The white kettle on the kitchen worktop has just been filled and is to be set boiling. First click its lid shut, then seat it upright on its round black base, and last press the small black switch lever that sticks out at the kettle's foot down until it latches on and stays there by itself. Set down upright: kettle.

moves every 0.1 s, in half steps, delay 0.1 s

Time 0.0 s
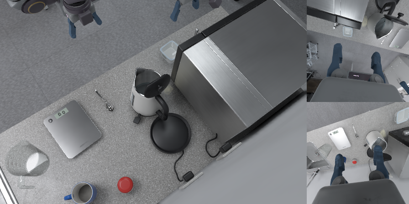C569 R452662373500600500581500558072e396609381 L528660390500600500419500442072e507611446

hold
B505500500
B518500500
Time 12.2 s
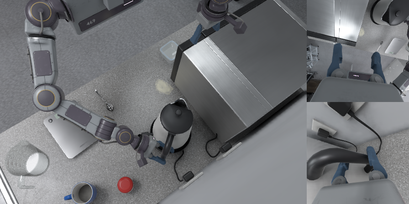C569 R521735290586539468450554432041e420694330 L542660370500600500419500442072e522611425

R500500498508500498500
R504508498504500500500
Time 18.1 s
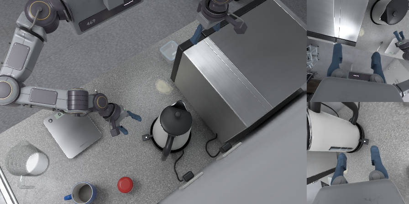C569 R487734318564574479432542440068e394681329 L542660370500600500419500442072e522611425

hold
hold
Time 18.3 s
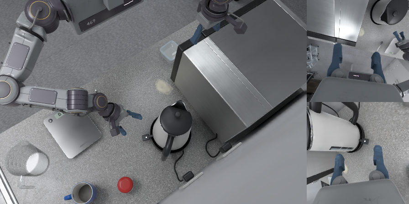C569 R487733318564574479432542440072e394681329 L542660370500600500419500442072e522611425

hold
hold
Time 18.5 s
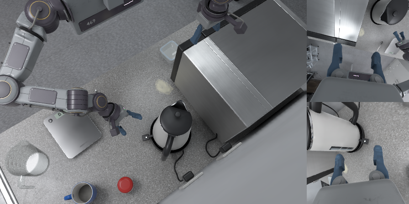C569 R487733318564574480432542440072e394681329 L542660370500600500419500442072e522611425

hold
hold
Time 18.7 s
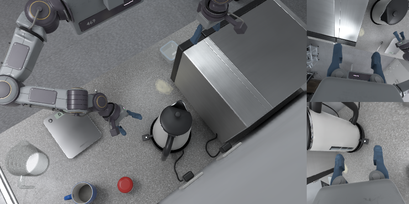C569 R487733318564574480432542440072e394681329 L542660370500600500419500442072e522611425

hold
hold
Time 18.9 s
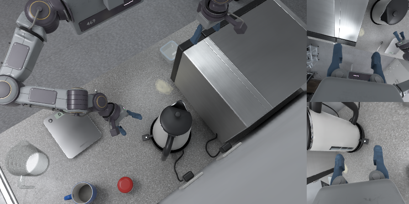C569 R487733318564574480432542440072e394681329 L542660370500600500419500442072e522611425

hold
hold
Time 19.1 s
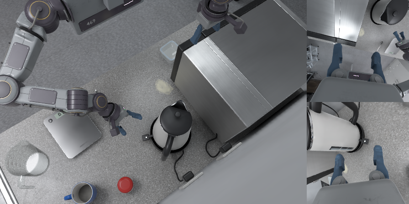C569 R487733318564574480432542440072e394681329 L542660370500600500419500442072e522611425

done
